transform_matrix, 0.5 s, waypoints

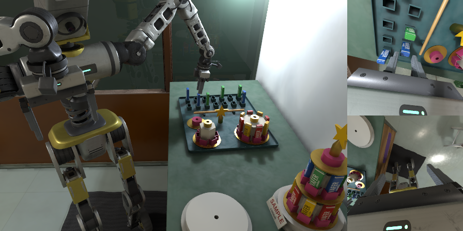R 389 -108 1220, 0 0 -100, 0 -100 0, 110. L 28 593 940, -7 -12 -99, 86 -51 0, 35. Base. Camera 887 -159 1525, -69 47 -55, 57 82 -2
right matrix: 1.000 -0.001 0.000 0.389 -0.001 -1.000 0.001 -0.108 0.000 -0.001 -1.000 1.220; gripper: 0.110
left matrix: 0.505 0.860 -0.072 0.028 0.852 -0.510 -0.117 0.593 -0.138 -0.002 -0.990 0.940; gripper: 0.035
base: 0.000 0.000 0.000

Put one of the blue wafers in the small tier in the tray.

left matrix: 0.520 0.851 -0.074 0.029 0.843 -0.525 -0.117 0.592 -0.139 -0.001 -0.990 0.914
